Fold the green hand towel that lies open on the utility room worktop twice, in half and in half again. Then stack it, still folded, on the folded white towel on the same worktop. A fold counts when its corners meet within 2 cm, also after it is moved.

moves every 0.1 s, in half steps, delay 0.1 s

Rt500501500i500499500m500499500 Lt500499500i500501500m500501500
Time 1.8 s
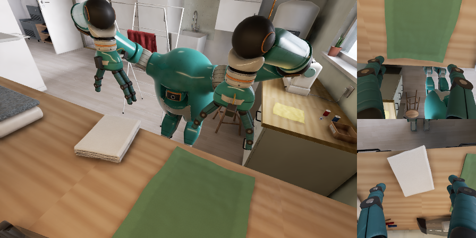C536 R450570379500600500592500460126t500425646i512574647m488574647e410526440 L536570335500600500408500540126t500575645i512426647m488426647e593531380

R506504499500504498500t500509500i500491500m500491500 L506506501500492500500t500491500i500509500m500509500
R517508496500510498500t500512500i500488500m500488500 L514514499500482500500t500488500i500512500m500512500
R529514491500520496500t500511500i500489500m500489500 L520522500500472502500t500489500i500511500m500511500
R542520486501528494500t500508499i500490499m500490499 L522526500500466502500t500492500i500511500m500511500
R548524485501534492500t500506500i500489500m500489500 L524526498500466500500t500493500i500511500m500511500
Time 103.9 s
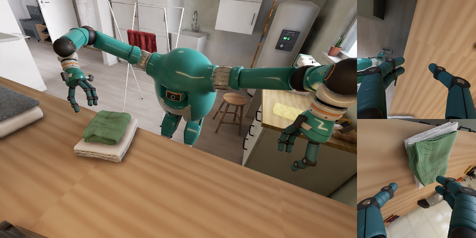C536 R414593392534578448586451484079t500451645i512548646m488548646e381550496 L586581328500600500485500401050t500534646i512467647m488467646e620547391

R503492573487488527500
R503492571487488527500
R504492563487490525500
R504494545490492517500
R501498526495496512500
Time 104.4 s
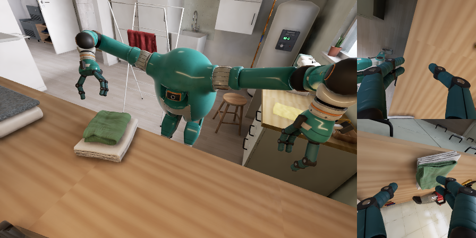C536 R415590412519578440597476499079t500451645i512548646m488548646e381560518 L586581328500600500485500401050t500534646i512467647m488467646e620547391

R501500512
hold
hold
R500500500500498500500
hold
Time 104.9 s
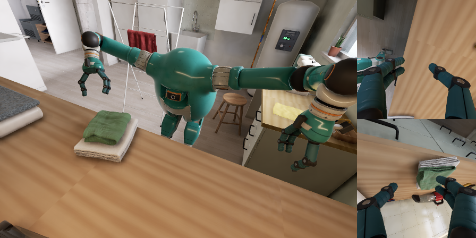C536 R415590415517578439598479501079t500451645i512548646m488548646e381561519 L586581328500600500485500401050t500534646i512467647m488467646e620547391

hold
hold
hold
hold
hold
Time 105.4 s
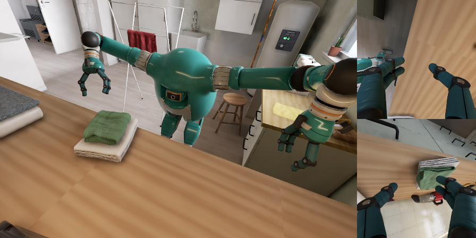C536 R415590415517578439598479501079t500451645i512548646m488548646e381561520 L586581328500600500485500401050t500534646i512467647m488467646e620547391

hold
hold
hold
hold
hold
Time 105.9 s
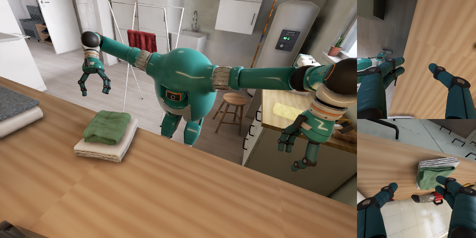C536 R415590415517578439598479501079t500451645i512548646m488548646e381561519 L586581328500600500485500401050t500534646i512467647m488467646e620547391

done
